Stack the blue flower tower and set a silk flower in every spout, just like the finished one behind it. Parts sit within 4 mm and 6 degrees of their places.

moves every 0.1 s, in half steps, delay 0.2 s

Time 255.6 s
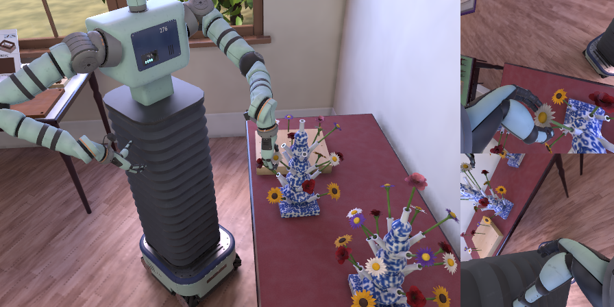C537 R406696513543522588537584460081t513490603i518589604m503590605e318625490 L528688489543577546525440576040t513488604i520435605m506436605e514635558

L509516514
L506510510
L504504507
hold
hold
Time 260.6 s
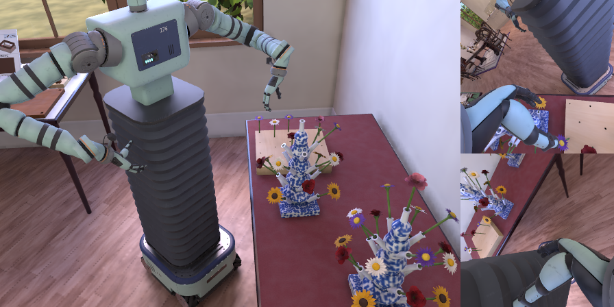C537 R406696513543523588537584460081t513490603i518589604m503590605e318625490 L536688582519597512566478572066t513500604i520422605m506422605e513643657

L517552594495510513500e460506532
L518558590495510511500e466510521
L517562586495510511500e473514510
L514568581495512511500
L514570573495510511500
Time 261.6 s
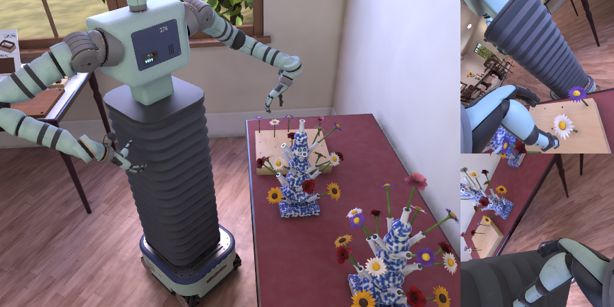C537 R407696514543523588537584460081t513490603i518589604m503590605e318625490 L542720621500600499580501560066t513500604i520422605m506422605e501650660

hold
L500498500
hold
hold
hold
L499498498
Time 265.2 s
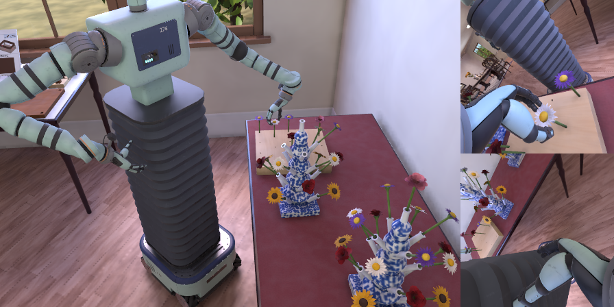C537 R406696514543523588537584460081t513490603i518589604m503590605e318625490 L542735620500600500580501560040t513487604i520434605m506435605e502658651

L500476500i499508499m499508498
L500470500
L500468500
L500468498
L500458500
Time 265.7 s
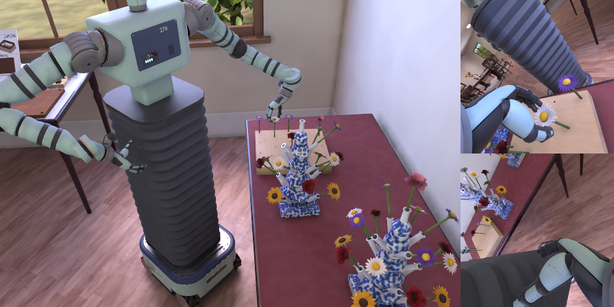C537 R406696514543523588537584460081t513490603i518589604m503590605e318625490 L542730620500600500580500560039t513486604i520435605m505436605e502655655

L499446498
L495430486495500495500e490476533
L488422471490500491500
L478424452486500489500
L470432433485500486500
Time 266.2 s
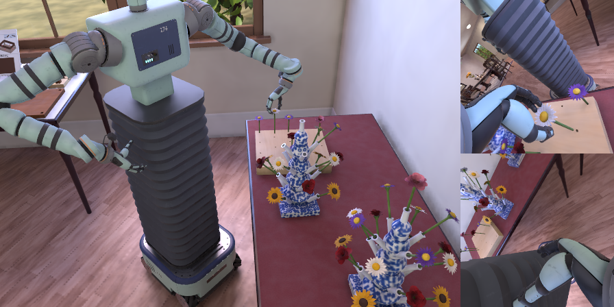C537 R407696514543523588537584460081t513490603i518589604m503590605e318625490 L541715618503600498580499560039t513486604i520435605m505436605e499649663

L466438424483500484500
L466444418483500484500
L466448416483500486500e481522492
L467450414481500485500
L467452414481500483500
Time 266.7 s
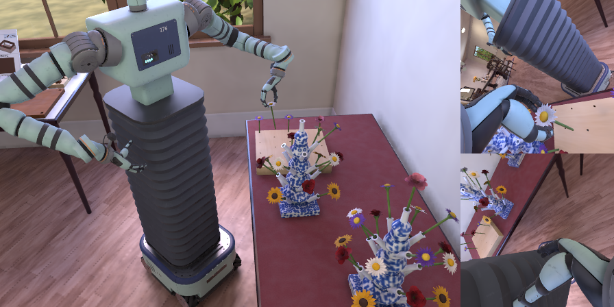C537 R406696514543523588537584460081t513490603i518589604m503590605e318625490 L534698599518597485580495560039t513486604i520435605m505436605e494649666

L467456414483500484500
L467458412483500486500
L468458410483500486500t500486498m501506499e502540457
L468460410483500484500e502544449
L471466407483500484500e504542441
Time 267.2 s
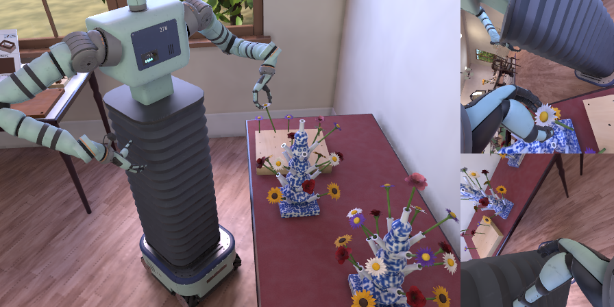C537 R406696514543523588537584460081t513490603i518589604m503590605e318625490 L525686574533590471578491561039t513486604i520435605m505436605e494657658

L477476404483500484500e501544433
L487488409483500486500e495544427
L499508432488500489500
L511522462493500494500
L512518484497500497500
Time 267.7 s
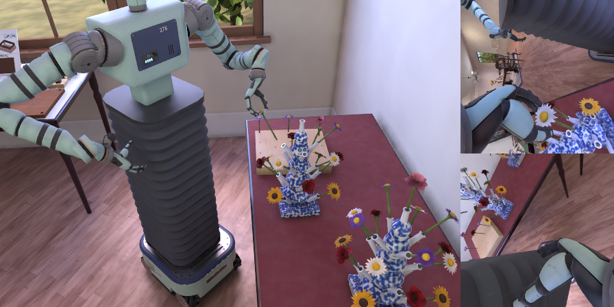C537 R406696513543523588537584460081t513490603i518589604m503590605e318625490 L520680549546579459577488563039t512486605i520435605m506436605e494668641

L507508497
hold
hold
L502498500
hold
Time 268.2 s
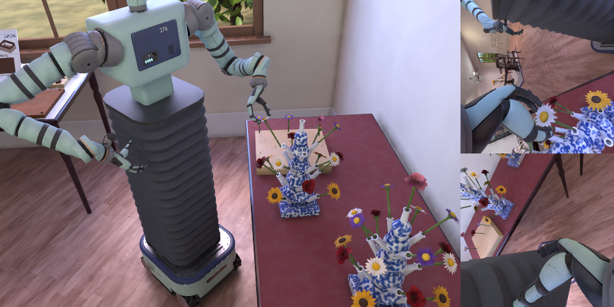C537 R406696513543523588537584460081t513490603i518589604m503590605e318625490 L522683546548577457576488563039t512486605i520435605m506436605e493670639

Lt502486498
hold
hold
L501498502
hold
hold
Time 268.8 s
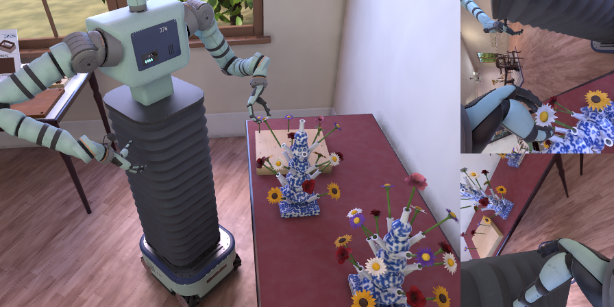C537 R406696513543523588537584460081t513490603i518589604m503590605e318625490 L523683546548577457576488563039t513486605i520435605m506436605e493670639

hold
L502502499496502499500
L505504495494504499500
L508510492494502501500
L511516488496502501500
L516522485
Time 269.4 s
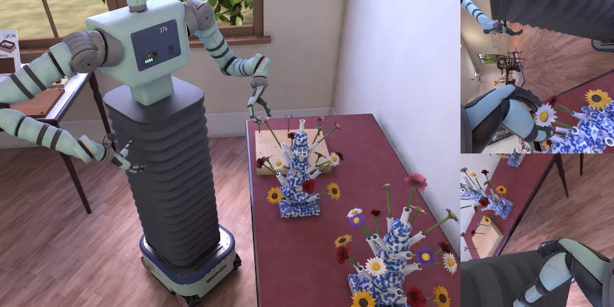C537 R406696513543523588537584460081t513490603i518589604m503590605e318625490 L523684545547576455577489563039t513486605i520435605m506436605e492670639

L521528482e495510478
L518526484
L516522485
L511516490
L508510494
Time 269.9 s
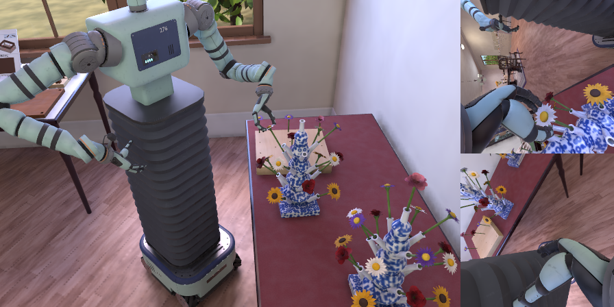C537 R406696513543523588537584460081t513490603i518589604m503590605e318625490 L528691541547575453578490562039t513486605i520435605m506436606e492672633

L505504497
hold
L502498500
hold
hold
hold
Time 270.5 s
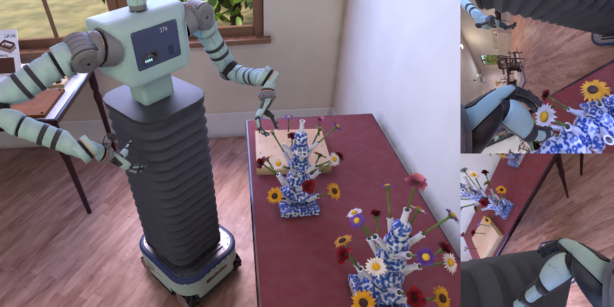C537 R406696513543523588537584460081t513490603i518589604m503590605e318625490 L529694539547575453578490562039t513486605i520435605m506436606e492673632

L500498500498498501500t501493499i499504499m500503499
L500498500498496501500t499500500i500501500m500501500
Lt500501500i500499500m500499500
Lt500501500i500498500m500498500
Lt500502500i500497500m500497500
Lt500502500i500497500m500497500
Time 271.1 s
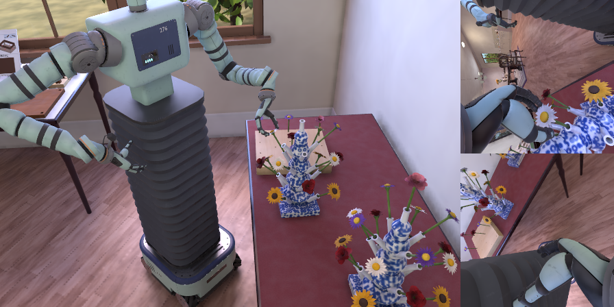C537 R406696513543523588537584460081t513490603i518589604m503590605e318625490 L529694539547575453577491564042t512488605i520434605m506434606e491673632

Lt500508500i500492500m500492500
Lt500511500i500490500m500489500
Lt500509500
hold
hold
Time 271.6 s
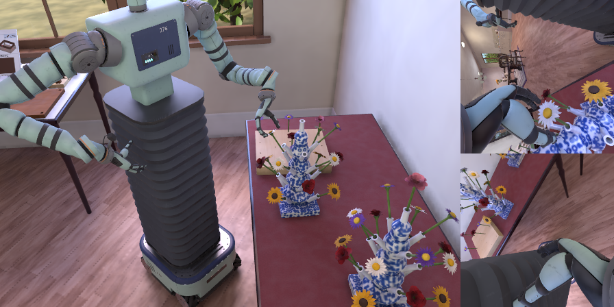C537 R406696513543523588537584460081t513490603i518589604m503590605e318625490 L529694539547575453577491564062t512498605i520423605m506424606e491673632

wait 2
L497492505
L491482510
L485470519501498502500
L480458526503496505500
L499452539506492512500e518482527
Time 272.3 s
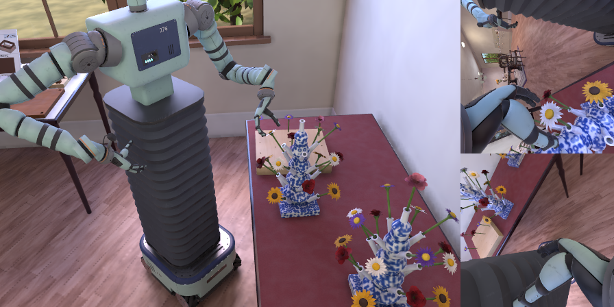C537 R406696513543523588537584460081t513490603i518589604m503590605e318625490 L528692540547575453577491564065t512500605i520422605m506422606e491672633

L533456551510486519500
L561466555515482524500
L578476551516480526500
L582500546514480526500e549464511
L577526541515480524500e531480499
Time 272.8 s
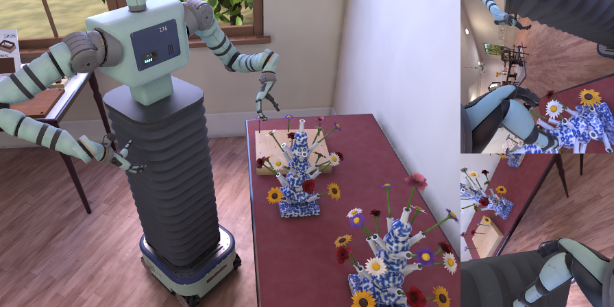C537 R406696513543523588537584460081t513490603i518589604m503590605e318625490 L532682552541584464571496571065t512500605i520422605m506422606e499665642

L564550534515480524500
L553566527517480524500
L542576520517480524500
L535582516515480522500
L530588513515480522500
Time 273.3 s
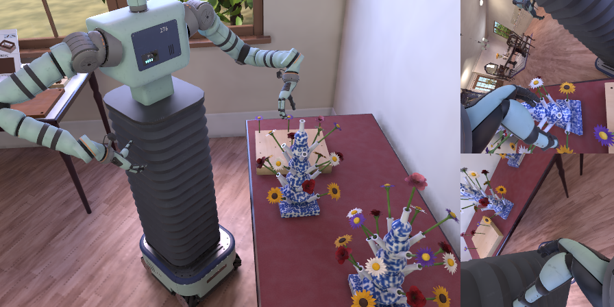C537 R406696513543523588537584460081t513490603i518589604m503590605e318625490 L552694564521597484555502584065t512500605i520422605m506422606e509659641

L524590510517482523500e507514452
L515578506514484518500
L506558501509490512500
L502536500505494505500
L500516500
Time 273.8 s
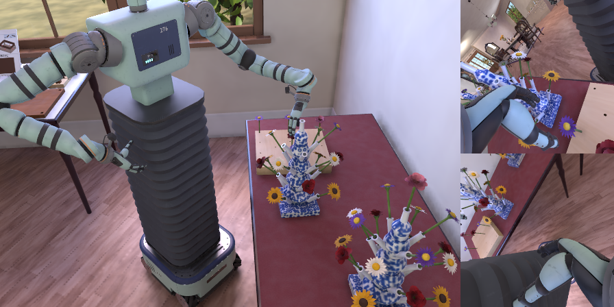C537 R407696513543523588537584460081t513490603i518589604m503590605e318625490 L557717568501600499540501592065t512500605i520422605m506422606e512662630

hold
hold
hold
L500502500
L500520500t500496500i500505500m500505500
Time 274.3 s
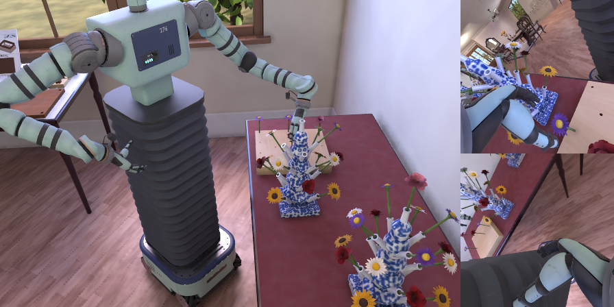C537 R406696513543523588537584460081t513490603i518589604m503590605e318625490 L558720568500600500538500592065t512500605i520422605m506422606e512663629

L499540498
L499548498t500496500
L500546500t500496500i500504500m500505500
L500538500t500496500
L500526500t500496500
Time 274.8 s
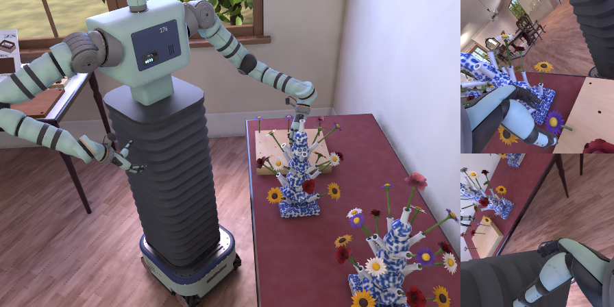C537 R407696513543523588537584460081t513490603i518589604m503590605e318625490 L558730567500600500538500592057t512496605i520427605m506426606e511664623

L500514500i500502500m500502499
L500506500t500499500i500501500m500500499
Lt500498500i500502500m500501500
Lt500499500i500500499m500499500
L500498502i500499500
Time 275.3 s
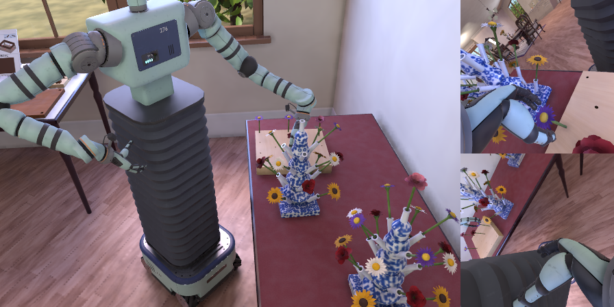C537 R407696513543523588537584460081t513490603i518589604m503590605e318625490 L558735567500600500539500592050t513492605i520430605m505430605e511665620

Li500499500
Lt500498500i500503500m500503500
Lt500496500i500505500m500505500
Lt500496500i500505500
Lt500496500i500505500m500505500
Lt500496500i500505500m500505500
Lt500496500i500505500m500505500
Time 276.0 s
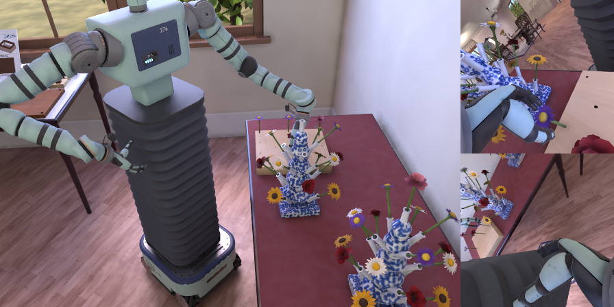C537 R407696513543523588537584460081t513490603i518589604m503590605e318625490 L558736567500600500538500592042t513488605i520434605m505434605e511665621

Lt500499500i500500501m499500500
Lt501494499i500501500m500501499
Lt501488498i499504499m500503499
Lt501486497i499507498m500506498
L500496500
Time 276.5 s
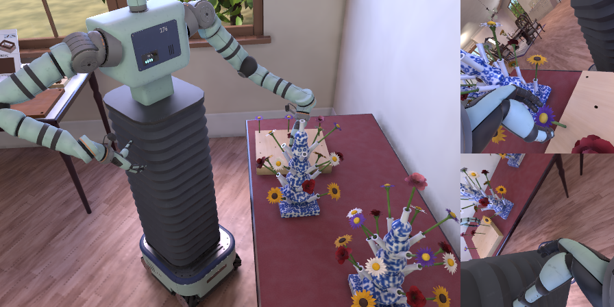C537 R406696513543523588537584460081t513490603i518589604m503590605e318625490 L558735567500600500538500592039t513487605i520436606m505436605e511665621

L500490500t500487498i499509499m500508499
L500482500i499508499m500508499
L498474500
L498470501t501486498m500507498
L500468502
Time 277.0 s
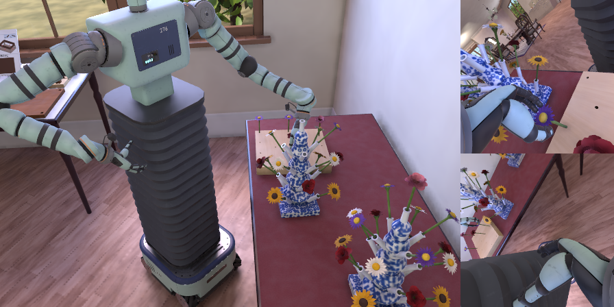C537 R407696513543523588537584460081t513490603i518589604m503590605e318625490 L558733567500600500538500592036t513486604i520437605m505438605e511665623

L500466500
L500454500
L500440502498500500500
L498420501485500501500
L495404503473502500500
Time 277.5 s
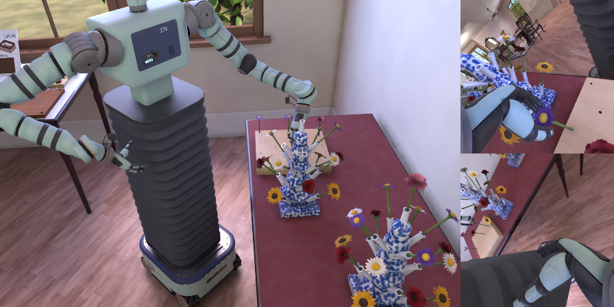C537 R407696513543523588537584460081t513490603i518589604m503590605e318625490 L558723567501600500538500592036t513486605i520437605m505438605e511663629

L493396503467502500500e486492542
L491394502465500502500
L488394499463500502500
L488394499463500500500
L488394497463502500500
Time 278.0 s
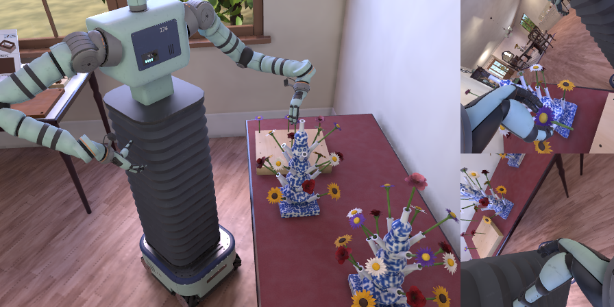C537 R406696513543523588537584460081t513490603i518589604m503590605e318625490 L556696567502597474539523589036t513486605i520437605m505438605e508660641

L487396493463502502500
L487398485463500502500e489508502
L487408476465500500500
L491454469473500500500
L496500466484500500500
